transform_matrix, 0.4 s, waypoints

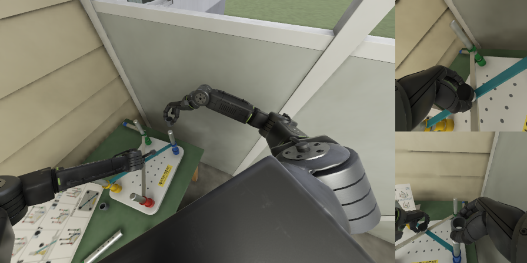R 518 -111 364, -18 60 -78, 96 29 0, 27, tips 13 17 104, 20 55 105, 5 57 105, -8 36 47, -18 35 43. L 494 91 192, 0 0 -100, -97 -23 0, 33, tips 13 -15 104, 20 -61 105, 5 -61 105, -8 -34 54, -18 -33 49. Base. Camera 117 -36 834, 49 -28 -82, -49 -87 0
right matrix: -0.229 0.957 -0.178 0.518 0.749 0.290 0.595 -0.111 0.621 0.003 -0.784 0.364; gripper: 0.027; thumb: 0.013 0.017 0.104; index: 0.020 0.055 0.105; middle: 0.005 0.057 0.105; ring: -0.008 0.036 0.047; little: -0.018 0.035 0.043
left matrix: 0.232 -0.973 -0.003 0.494 -0.973 -0.232 -0.002 0.091 0.001 0.003 -1.000 0.192; gripper: 0.033; thumb: 0.013 -0.015 0.104; index: 0.020 -0.061 0.105; middle: 0.005 -0.061 0.105; ring: -0.008 -0.034 0.054; little: -0.018 -0.033 0.049
base: 0.000 0.000 0.000

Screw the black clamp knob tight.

right matrix: -0.229 0.957 -0.178 0.518 0.750 0.290 0.594 -0.111 0.620 0.003 -0.784 0.364; gripper: 0.012; thumb: 0.014 0.031 0.101; index: 0.019 0.049 0.104; middle: 0.005 0.049 0.102; ring: -0.008 0.036 0.046; little: -0.018 0.034 0.043
left matrix: -0.706 -0.709 -0.003 0.494 -0.709 0.706 -0.007 0.091 0.007 -0.002 -1.000 0.193; gripper: 0.018; thumb: 0.016 -0.052 0.090; index: 0.017 -0.042 0.099; middle: 0.004 -0.043 0.098; ring: -0.008 -0.034 0.050; little: -0.017 -0.033 0.046
